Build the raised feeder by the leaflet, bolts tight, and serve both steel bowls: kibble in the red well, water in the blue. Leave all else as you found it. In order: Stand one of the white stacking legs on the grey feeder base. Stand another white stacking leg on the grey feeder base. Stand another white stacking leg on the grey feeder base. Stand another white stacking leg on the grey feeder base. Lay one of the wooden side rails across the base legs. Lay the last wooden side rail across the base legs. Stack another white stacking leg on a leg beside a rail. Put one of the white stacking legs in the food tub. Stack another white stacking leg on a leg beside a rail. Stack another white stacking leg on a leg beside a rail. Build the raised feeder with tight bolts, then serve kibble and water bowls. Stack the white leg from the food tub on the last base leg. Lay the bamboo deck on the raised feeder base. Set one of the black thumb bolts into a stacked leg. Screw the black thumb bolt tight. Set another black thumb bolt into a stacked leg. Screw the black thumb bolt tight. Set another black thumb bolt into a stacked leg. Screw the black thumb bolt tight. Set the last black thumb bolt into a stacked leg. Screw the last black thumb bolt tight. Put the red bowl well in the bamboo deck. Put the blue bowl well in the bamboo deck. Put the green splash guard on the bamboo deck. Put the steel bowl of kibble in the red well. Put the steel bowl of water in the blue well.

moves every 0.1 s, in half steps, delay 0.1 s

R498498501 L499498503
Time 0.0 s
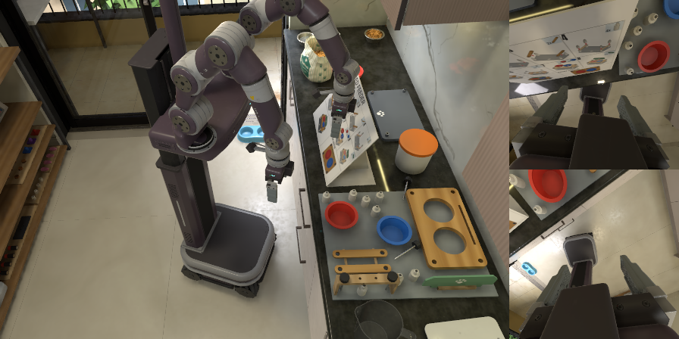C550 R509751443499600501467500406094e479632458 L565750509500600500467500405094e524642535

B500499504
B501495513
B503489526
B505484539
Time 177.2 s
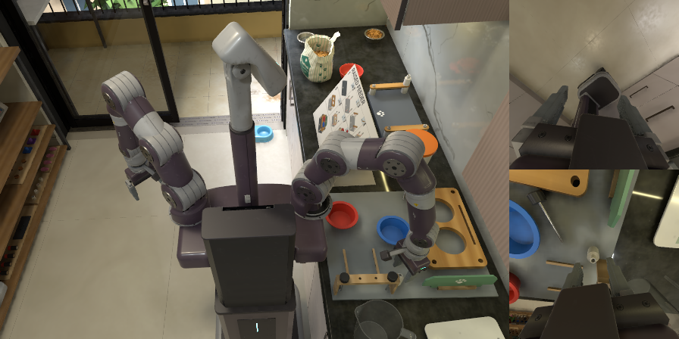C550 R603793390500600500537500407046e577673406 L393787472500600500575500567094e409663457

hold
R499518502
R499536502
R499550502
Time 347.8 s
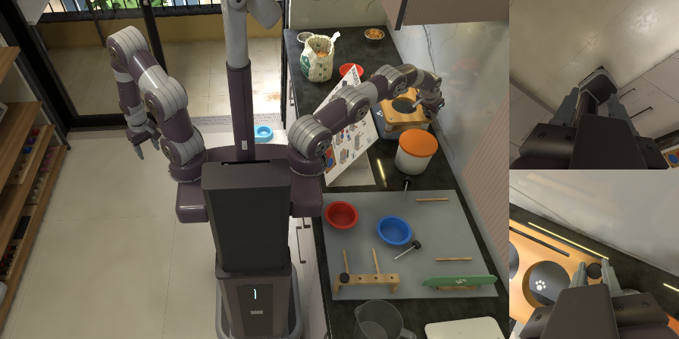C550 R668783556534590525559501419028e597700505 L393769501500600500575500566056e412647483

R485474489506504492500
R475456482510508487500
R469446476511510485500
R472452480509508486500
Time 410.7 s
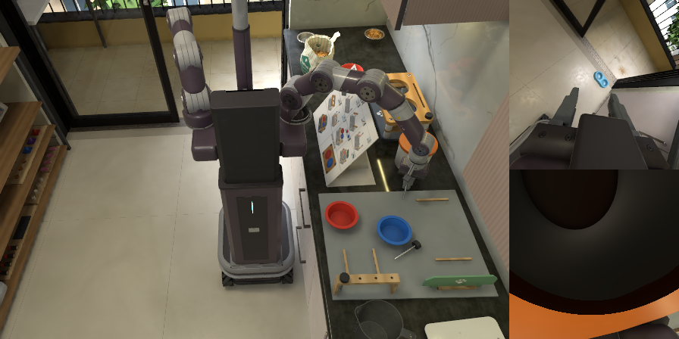C550 R635813488500600500592500460005e589711515 L422806647496573568573456552056e426695599

Re498498499 L689506569552512436500e597612570
L667522543541512442500
L640530517533512449500
L620532494528512454500
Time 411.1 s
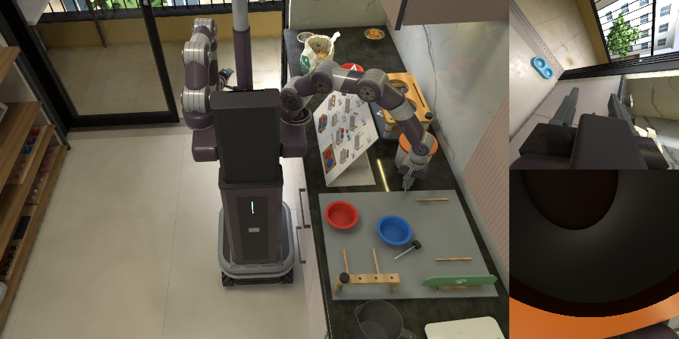C550 R635813489500600500592500460005e589711515 L460807663525539589548416523056e446716612

L602532475524512458500
L587530466520512463500
Re500500500 L569526462515512467500e562586491
L551520462512510475500
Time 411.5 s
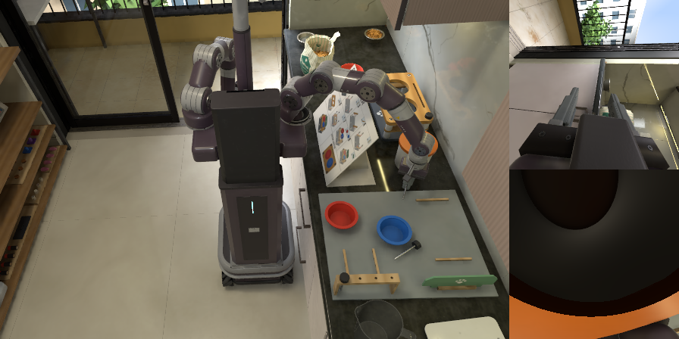C550 R635813488500600500592500460005e589711515 L483814660540513591521402505056e462738613

L537514469509508480500
L522508477506506487500
L508504488
hold
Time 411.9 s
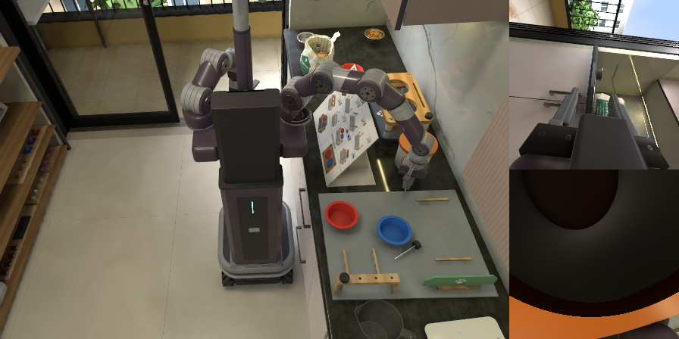C550 R635813488500600501592500460005e589711515 L492817653546501589507400497056e470749610

hold
L499500502
hold
L499500502
L498500504
hold
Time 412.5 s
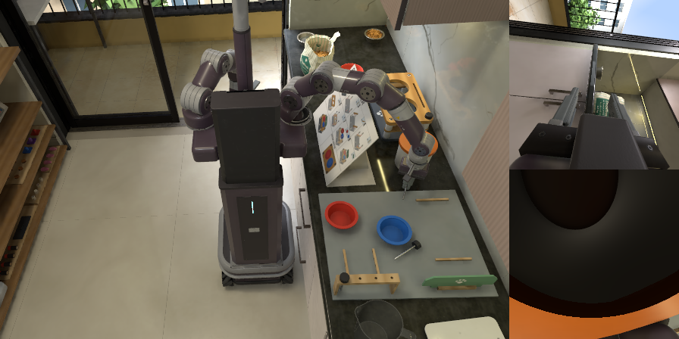C550 R635813488500600501592500460005e589711515 L492817653546500589507400497056e470749610

L499500502
hold
L500498500501500498480
R497484501
R497460501 L497500501500500500500
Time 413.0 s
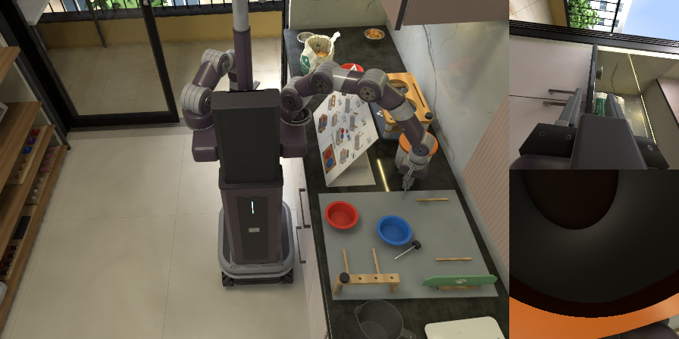C550 R635813488500600501592500460005e589711515 L493817653546500589506400497036e470749610

R488434501500502500500 L497500501
R473416505500504500500 L498500499
R459408512500506500500 L499500497
R449406520499506502500
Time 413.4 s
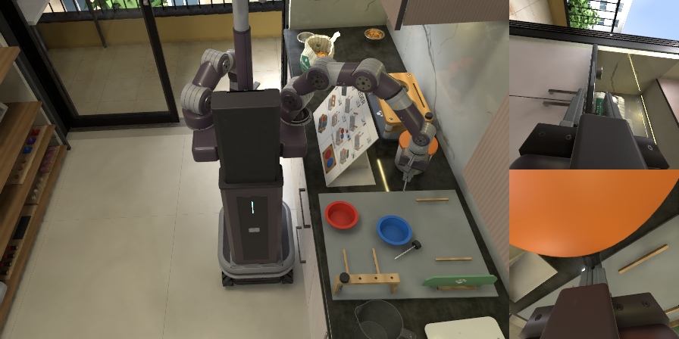C550 R632799489501600500591499458005e584702517 L493817653546500589506400497036e470750610

R447416542501496503500
R457430568501482503500
R469446589501474503500
R477462600501476503500
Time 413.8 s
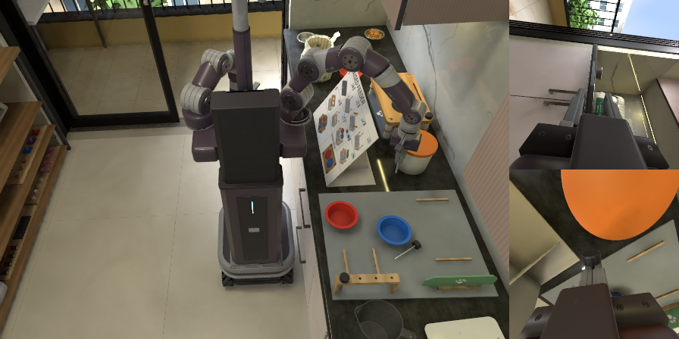C550 R622783499501600499593499464005e573687526 L493817653546500589506400497036e470750610

R484476605502478501500
R488484609502478501500
R492486611504478502500
R491486613504478502500
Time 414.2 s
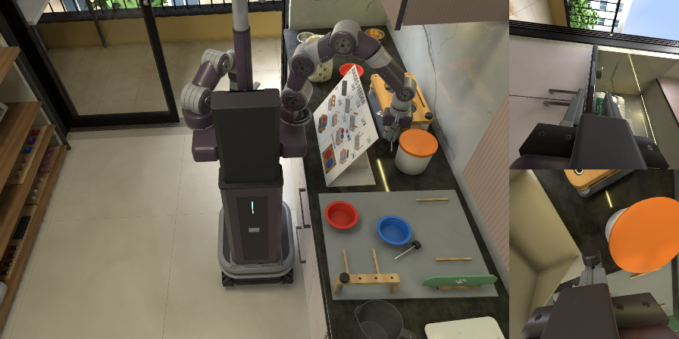C550 R619778522500600499598499480005e566680538 L493817653546500589506400497036e470750610

R491486613502478501500
R489486612502476501500
R489486612502476501500
R492486611503474499500
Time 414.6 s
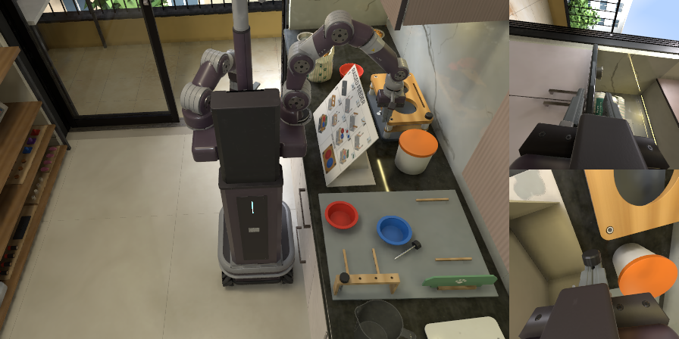C550 R618775545500600499600500496005e562677547 L493818653546500589506400497036e470750610

R492486611504474500500
R492486611504474502500
R491486613502474501500
R491486613502476501500
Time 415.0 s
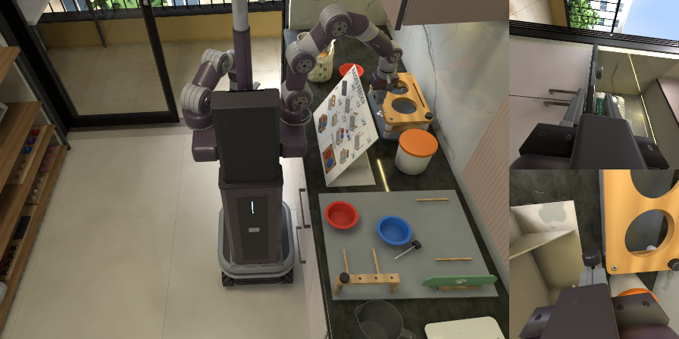C550 R616773568500600499599501515005e560676555 L493818653546500589506400497036e470750610

R492486611504478502500 L498500499501502498500
R490486610504478502500
R488486609503480499500 L498498499500500500500
R485486608503484499500
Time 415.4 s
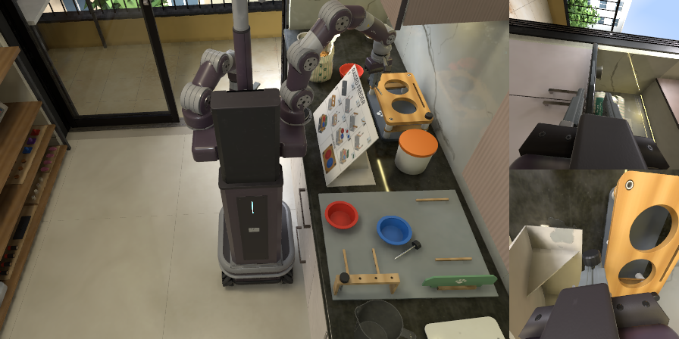C550 R614770592499600499595501530005e561677564 L493818653547500588506400496036e470750610

R468490602503494499500
R447494594503504499500
R429498580
R423502561502498501500
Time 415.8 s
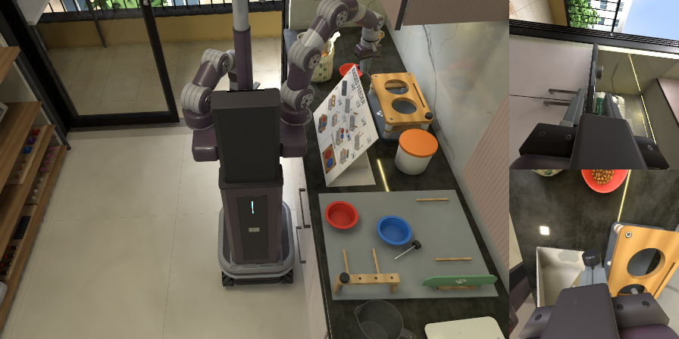C550 R606769612501600499595500533005e559678573 L493818653547500588506400497036e470750610

R414508550503486504500
R404512545501476503500
R397514545502470501500
R395514544502468501500
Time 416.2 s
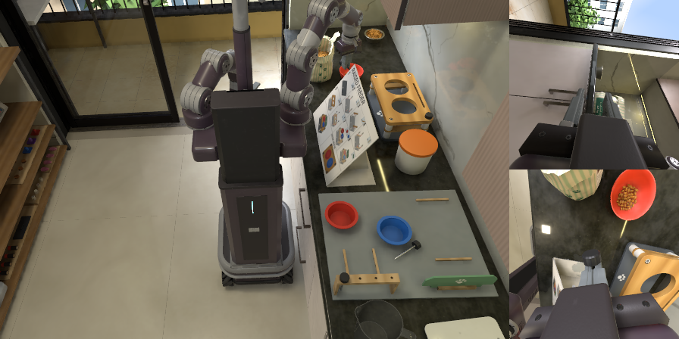C550 R587771623500600499590500544005e552677576 L493818653547500588506400497036e470750610

R395514544501466503500
R396516542501466503500
R396516542501466503500
R395514544501466503500
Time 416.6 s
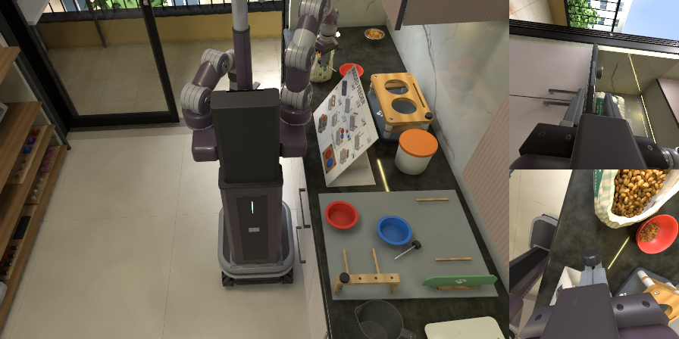C550 R566774632501600499577500564005e544677579 L493818653547500588506400497036e470750610

R395514544501466503500
R394514543501466503500
R394516543502468501500
R395516544502468501500
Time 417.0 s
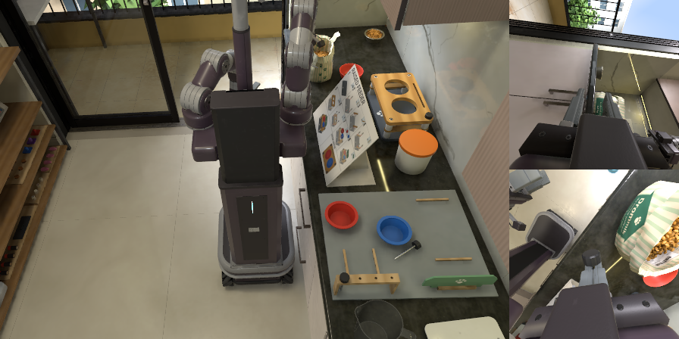C550 R544778641500600499559501580005e537679585 L493818653547500588506400497036e470750610

R397518545501470503500
R400524544501472503500
R405536542501480503500
R412550542
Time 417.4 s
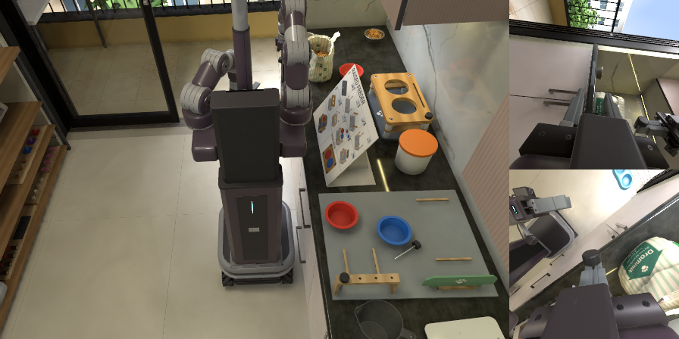C550 R524783650501600499542501591005e529683593 L493818653547500588506400497036e470750610

R421566540
R428576539
R447560528504502502500
R475528510
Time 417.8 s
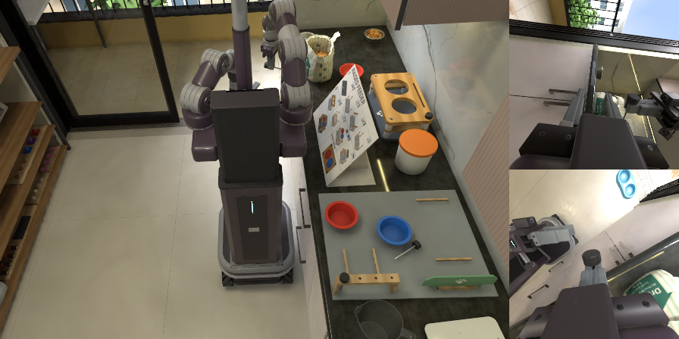C550 R508797658500600498540502592005e520694605 L493818653547500588506400497036e470750610

R494506499
hold
hold
hold
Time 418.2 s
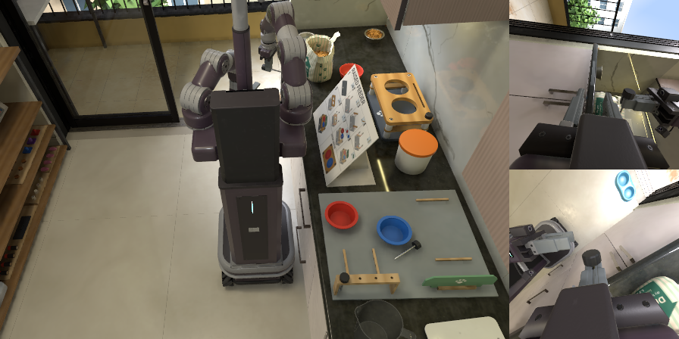C550 R506799659500600500541500591005e518696607 L493818653547500588506400497036e470750610

hold
R499498497 L499498497
hold
L500498496
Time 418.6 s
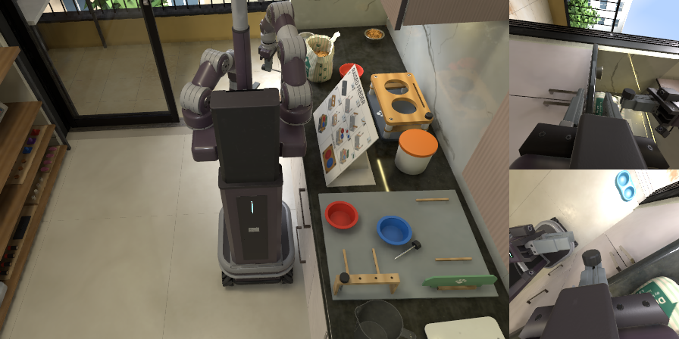C550 R506799659500600500541500591005e518697607 L493818653547500588506400497036e470750610

L499498497
hold
R493506501
R471536515500502500500
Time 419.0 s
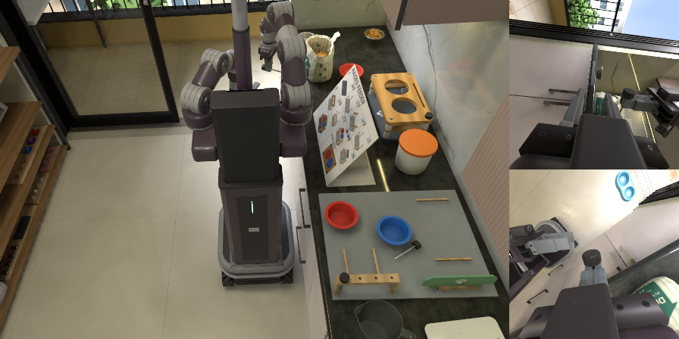C550 R506799659500600500541500591005e518697607 L493818653547500588506400497036e470750610

R448566531500506500500
R436580536500508500500
R437576535502508501500
R452556526
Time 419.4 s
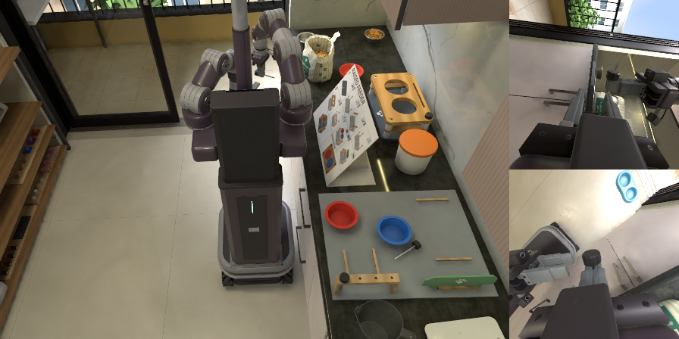C550 R496813665500600498545501590005e512708614 L492818653547500588506400497036e470750610

R469536514502504501500
R484516506
hold
R500498500502500501500
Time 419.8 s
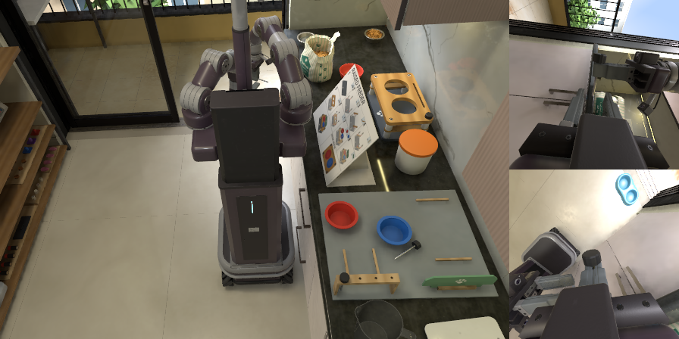C550 R490820668500600499547501588005e508718618 L492818653547500588506400497036e470750610

R501498498
hold
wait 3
R501496498 L502498496
hold
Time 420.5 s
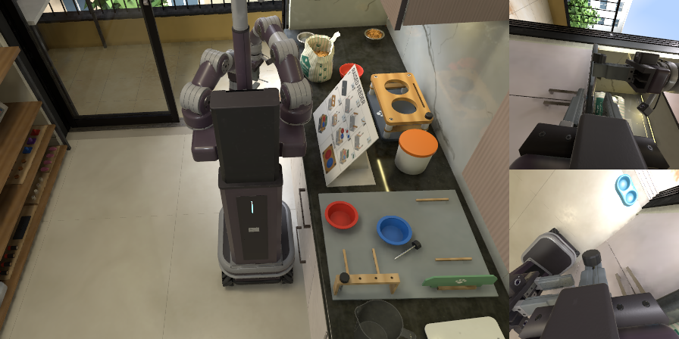C550 R490820668500600500547500588005e508718618 L492818653547500588506400497036e470750610

hold
L500498500
L506496511
L511496523501500498500
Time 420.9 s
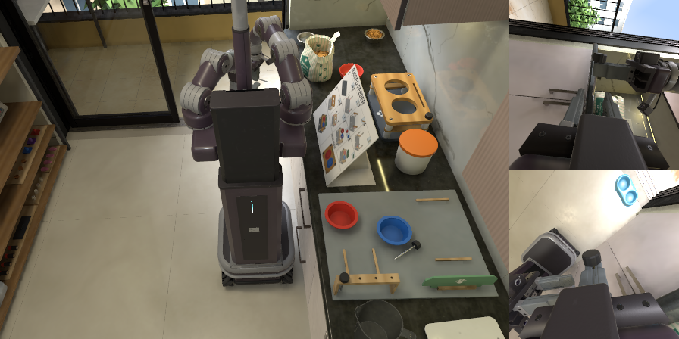C550 R490819668500600500547500588005e508717618 L493818653547500588506400497036e471750610

L518498533499500497500
L522498539
L522496542498500499500
L522496539
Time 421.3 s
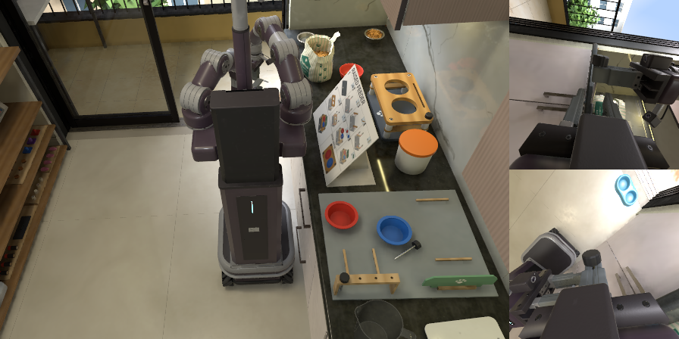C550 R490819668500600500547500588005e508717618 L497817661547499588505400497036e471749611

L520498534498500499500
L514498527
L507498512
L501498503
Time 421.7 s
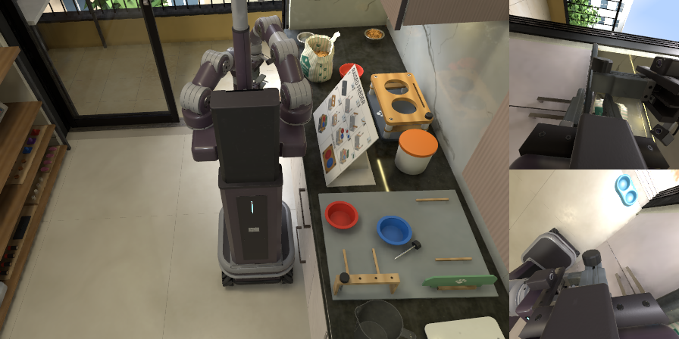C550 R490819668500600500547500588005e508717618 L500817668547500588504400498036e471749612

L499498497
L499498497500500500464
hold
hold
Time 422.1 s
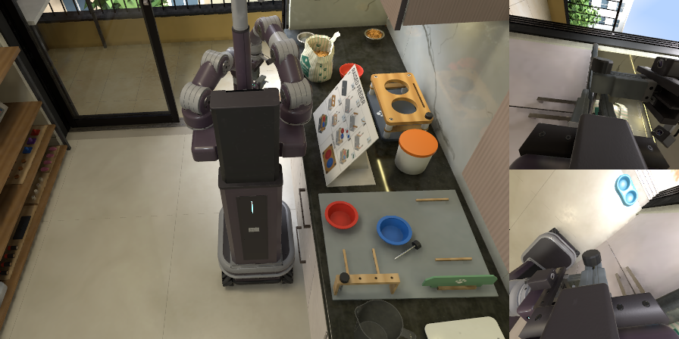C550 R490819668500600500547500588005e508717618 L500817668547500588504400498008e471748612

hold
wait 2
R499498497500500500540
R499498497500500500540
R499498497500500500521
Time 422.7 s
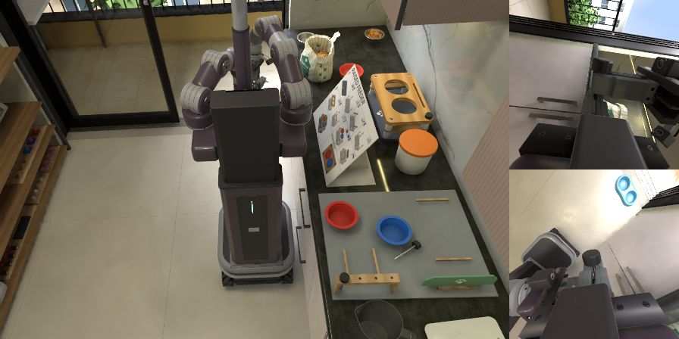C550 R490819668500600500547500588025e508717618 L500817668547500588504400498005e471748612

hold
R501486498
R501464498
R504446495502506501500
